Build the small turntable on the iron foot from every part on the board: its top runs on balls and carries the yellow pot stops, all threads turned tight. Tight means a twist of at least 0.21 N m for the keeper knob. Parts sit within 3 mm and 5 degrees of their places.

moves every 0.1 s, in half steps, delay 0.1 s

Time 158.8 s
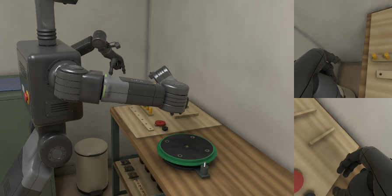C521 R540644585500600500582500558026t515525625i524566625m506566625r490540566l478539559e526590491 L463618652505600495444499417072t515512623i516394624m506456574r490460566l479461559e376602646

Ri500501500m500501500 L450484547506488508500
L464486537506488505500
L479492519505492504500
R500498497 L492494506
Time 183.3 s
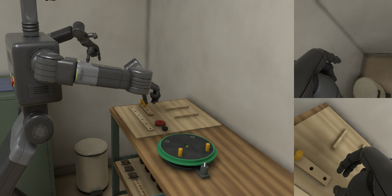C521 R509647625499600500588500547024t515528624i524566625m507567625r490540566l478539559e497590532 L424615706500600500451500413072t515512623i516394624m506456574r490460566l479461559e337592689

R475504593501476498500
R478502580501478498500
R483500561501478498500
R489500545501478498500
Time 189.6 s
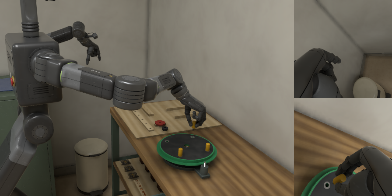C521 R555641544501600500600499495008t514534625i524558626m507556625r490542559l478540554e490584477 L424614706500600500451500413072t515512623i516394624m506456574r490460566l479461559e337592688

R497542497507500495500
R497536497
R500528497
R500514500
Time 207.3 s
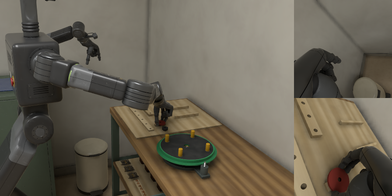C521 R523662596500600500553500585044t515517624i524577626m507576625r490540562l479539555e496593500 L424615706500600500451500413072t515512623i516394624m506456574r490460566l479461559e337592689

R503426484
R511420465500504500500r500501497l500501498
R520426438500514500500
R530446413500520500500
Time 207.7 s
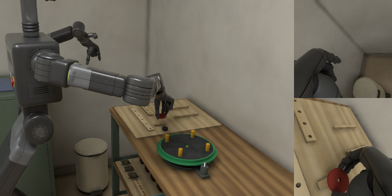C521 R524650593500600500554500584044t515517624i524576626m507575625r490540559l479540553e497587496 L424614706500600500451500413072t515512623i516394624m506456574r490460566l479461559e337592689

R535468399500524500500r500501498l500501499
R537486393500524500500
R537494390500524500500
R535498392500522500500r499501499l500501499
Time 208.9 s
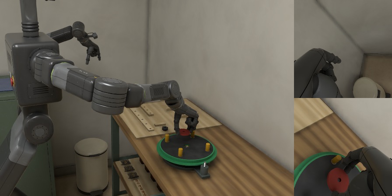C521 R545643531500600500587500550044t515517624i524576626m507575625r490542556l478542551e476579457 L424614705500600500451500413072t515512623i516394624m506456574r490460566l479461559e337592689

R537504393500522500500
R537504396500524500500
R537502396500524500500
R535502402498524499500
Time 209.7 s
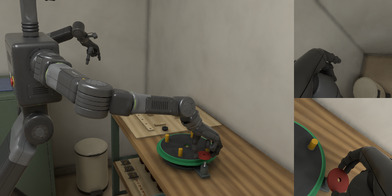C521 R558645490500600500598500519044t515517624i524576626m507575625r490542556l478542551e467579449 L424614705500600500451500413072t515512623i516394624m506456574r490460566l479461559e337592689

hold
hold
hold
hold
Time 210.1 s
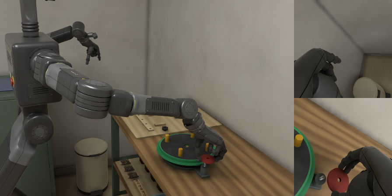C521 R560645486500600500599500511044t515517624i524576626m507575625r490542556l478542551e467579449 L424614705500600500451500413072t515512623i516394624m506456574r490460566l479461559e337592689

hold
R500500503
R501500506
hold
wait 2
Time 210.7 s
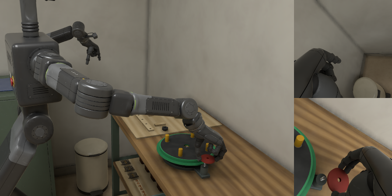C521 R560646486500600500599500511044t515517624i524576626m507575625r490542556l478542551e467579449 L424614705500600500451500413072t515512623i516394624m506456574r490460566l479461559e337592688

R498504512498500499500
R496512523
R496522530497500497500
R497528529m499493498r500501500
R497530519
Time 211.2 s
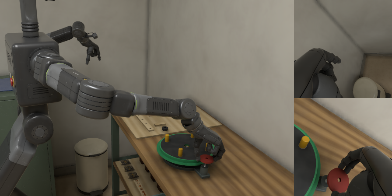C521 R559648490501600499599499511044t515517624i524576626m507575625r490542556l478542551e468579450 L424614705500600500451500413072t515512623i516394624m506456574r490460566l479461559e337592688

R498532509498500499500
R499528502
R500520500
hold
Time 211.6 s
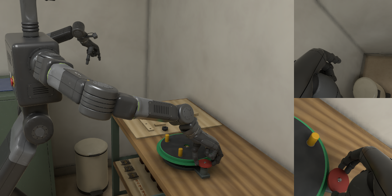C521 R559654492502600498599498511044t515517624i524576626m506575625r490543556l478542551e470581452 L424614705500600500451500413072t515512623i516394624m506456574r490460566l479461559e337592689

R500502500
hold
hold
Rt500507499i500496499m500496499
Rt500501500i500499500m500499500
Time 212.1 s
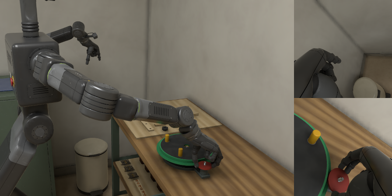C521 R559656492502600498599498511044t515516624i524576626m506575625r490543556l478542551e470581452 L424614705500600500451500413072t515512623i516394624m506456574r490460566l479461559e337592688

R499500502t500499500i500501500m500501500
Rt500499500i500502500m500502500
Rt500499500i500503500m500503500
R500494500t500498500i500503500m500503500
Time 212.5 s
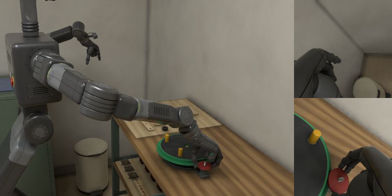C521 R559656492502600498599498511048t515514624i524578626m506577625r490543556l478542551e470581452 L424614705500600500451500413072t515512623i516394624m506456574r490460566l479461559e337592689

R500478500t500496500i500505500m500505500r500498504l500499503
R500458503r500499503
R494442516i500502500r500498507l501498506
R488438534t501504500i500497500m501497500r500498508l501498507
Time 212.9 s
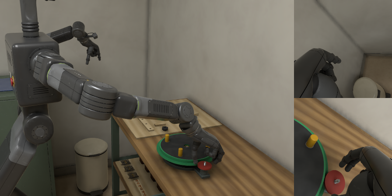C521 R559651493502600498599498511057t514511625i524583626m506582625r490542559l478541554e470580452 L424614705500600500451500413072t515512623i516394624m506456574r490460566l479461559e337592689

R478454565499498502500t501506500i500495500m501495500r500499506
R469476591500496503500m500495500
R463492607502494501500t500505500i500495500m500495500e528498523
R462496609502494501500t500504500i500495500
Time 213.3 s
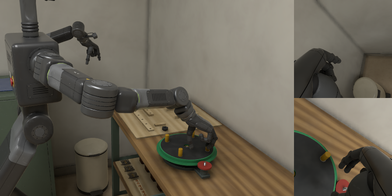C521 R554643507502600498599499513047t515516625i524578626m506577625r490540566l478539560e471580452 L424614705500600500451500413072t515512623i516394624m506456574r490460566l479461559e337592688

R461496610500494500500t500502500i500498500m500499500
R459498609500494500500t500507499i499496499m500497499r500500499l501500498
R460500607502494501500t500501500i500498500m500499500r500499500l501500500
R462502609500494503500t500505499i500496499m500497499r500500499l500500499
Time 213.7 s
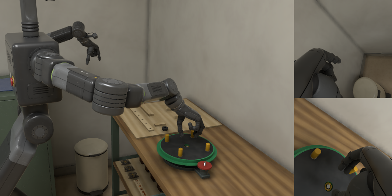C521 R546643528502600498599498517037t515521624i523573625m506573625r490540565l479539559e477580459 L424614705500600500451500413072t515512623i516394624m506456574r490460566l479461559e337592688

R462506609500494503500t500498500i500501500m500501501r500500501l500500501
R463508607500494500500e544504563
R462512606502494501500e542508569
R463512604500494500500e540512574
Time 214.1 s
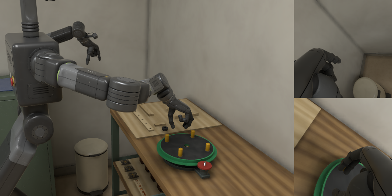C521 R539644550501600499598499521038t515521624i523573625m506574625r490540566l479539560e486582470 L424614706500600500451500413072t515512623i516394624m506456574r490460566l479461559e337592689

R461518603502494501500
R463522602502494501500
R466524591502494501500
R472520578501494498500
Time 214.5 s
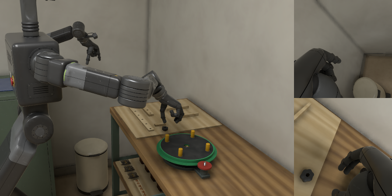C521 R532648571500600499597500525039t515520624i523574625m506574626r490540566l479539560e494586486 L424614706500600500451500413072t515512623i516394624m506456574r490460566l479461559e337592688

R477518559500494500500
R484514541502494501500
R492508522
hold
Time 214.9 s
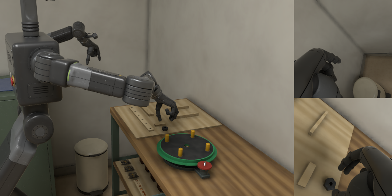C521 R528652583500600500596500529039t515520624i523574625m506574626r490540566l479539560e497589497 L424614706500600500451500413072t515512623i516394624m506456574r490460566l479461559e337592688

hold
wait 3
R499498494
hold
R499498494
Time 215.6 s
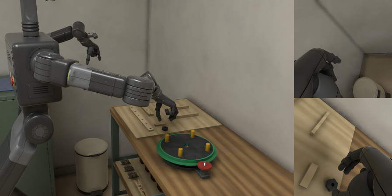C521 R528652583500600500596500529039t515520624i523574625m506574626r490540566l479539560e497589498 L424614706500600500451500413072t515512623i516394624m506456574r490460566l479461559e337592688

hold
hold
hold
R501512496
R501528493
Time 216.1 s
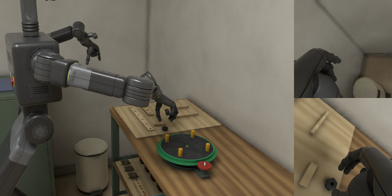C521 R528652583500600500596500529039t515520624i523574625m506574626r490540566l479539560e497589497 L424614706500600500451500413072t515512623i516394624m506456574r490460566l479461559e337592688

R501542493
R502544494t500502500i500498500m500497500
R501536496t500508500i500492500m500491500
R500528497t500511500i500489500m500488500
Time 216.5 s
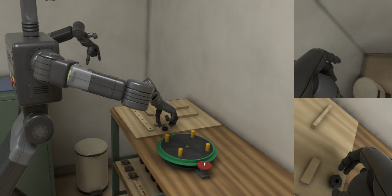C521 R528661582500600500596500529036t515521624i523573625m506572626r490540566l479539560e496592498 L424614706500600500451500413072t515512623i516394624m506456574r490460566l479461559e337592688

R498514499t500501500i501500500m500499499
Rt500507498i500498499m500497498r500500498l500500498
Rt501515496i499494498m500495497r500500497l501500497
Rt502521494i498489498m499490497r500500497
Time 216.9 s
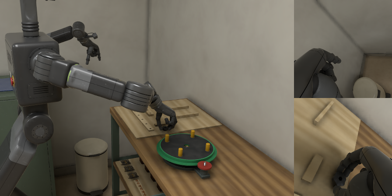C521 R528663582500600500596500529023t515528624i524568625m506566624r490540565l479539559e496594498 L424614706500600500451500413072t515512623i516394624m506456574r490460566l479461559e337592688

Rt501515496i499491498m499492498r500500497l501501497
Rt501511497i499493498m500494498r500500497
Rr500500497l500500498
R500488497m500495498r500500497l500500498
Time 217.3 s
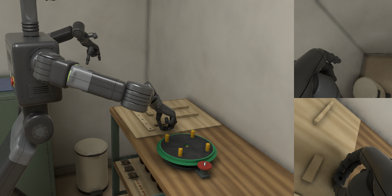C521 R528663582500600500596500529021t515530624i524567625m506564625r490540561l479540555e496594498 L424614706500600500451500413072t515512623i516394624m506456574r490460566l479461559e337592688

R500468497l500500498
R502444494t500512497r500501497l500501498
R503424490
R510414472500502500500
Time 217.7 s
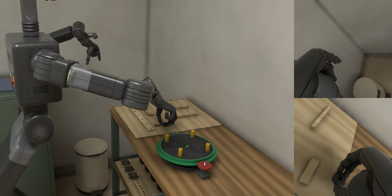C521 R528656582500600500596500529021t515529624i524567625m506564624r490541558l478540553e496592497 L424614706500600500451500413072t515512623i516394624m506456574r490460566l479461559e337592688

R519414446500504500500r500501498l500501498
R528432419500506500500
R535462399500506500500
R538486389500506500500r499502499l500501500
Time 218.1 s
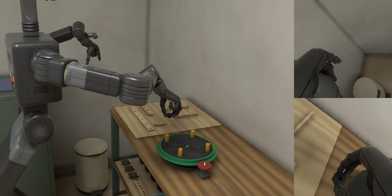C521 R532641570500600500597500526021t515529624i523567625m506564624r490542556l478541551e494584487 L424614706500600500451500413072t515512623i516394624m506456574r490460566l479461559e337592688

R540496385500506500500
R540500385500506500500
R539502387500506500500
R539504387500506500500
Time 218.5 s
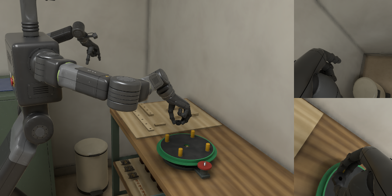C521 R540641547500600500598500522021t515529624i523567625m506564624r490543556l478542551e486582471 L424614706500600500451500413072t515512623i516394624m506456574r490460566l479461559e337592688

R539504390500506500500
R541504388500506500500
R541502388500506500500
R539504387500506500500
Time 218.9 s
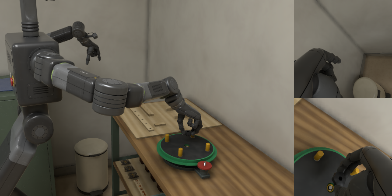C521 R548642525500600500598500518021t515529624i523567625m506564624r489543556l478542551e477580459 L424614705500600500451500413072t515512623i516394624m506456574r490460566l479461559e337592688

R539504390498506499500t501513496
R537504396498506499500t501515495i499492498m500494497
R533504407500506500500t501517495i499491498m500493497
R527504424500506500500t501518494m500492497
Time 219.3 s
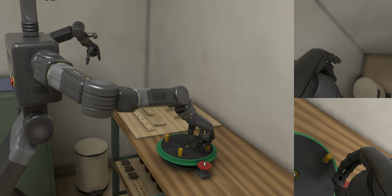C521 R555643503500600500599500514021t515530624i524567625m506564624r489543556l478542551e471579452 L424614705500600500451500413072t515512623i516394624m506456574r490460566l479461559e337592688

R521502440500508500500i499489497m500491497
R514500465t501516495i499490497m500492497
R506498484t500512497i499492498m500494498
hold
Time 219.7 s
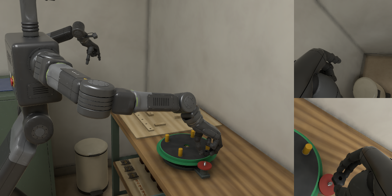C521 R559643492500600500599500510020t515530624i524566625m507564624r489543556l478542551e468579450 L424614705500600500451500413072t515512623i516394624m506456574r490460566l479461559e337592688

Ri499493498
hold
hold
hold
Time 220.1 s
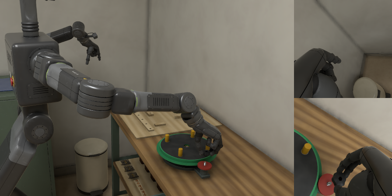C521 R559643492500600500599500510021t514529624i524566625m507564624r489543556l478542551e468579450 L424614705500600500451500413072t515512623i516394624m506456574r490460566l479461559e337592688

hold
R500500503
Rt502513496
R500498503
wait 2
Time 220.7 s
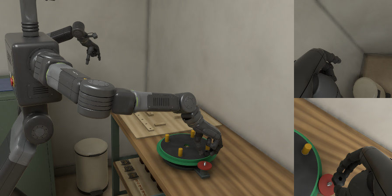C521 R559643492500600500599500510021t515529624i524566625m507564624r489543556l478542551e468579451 L424614705500600500451500413072t515512623i516394624m506456574r490460566l479461559e337592688

R497512500
R497524500
R498534499
R498534499
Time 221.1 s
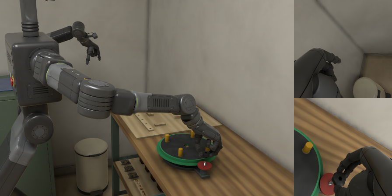C521 R559646492500600500599500510021t515529624i524566625m507564624r489543556l478542551e469579451 L424614705500600500451500413072t515512623i516394624m506456574r490460566l479461559e337592688

R497530500
R497522500
hold
hold
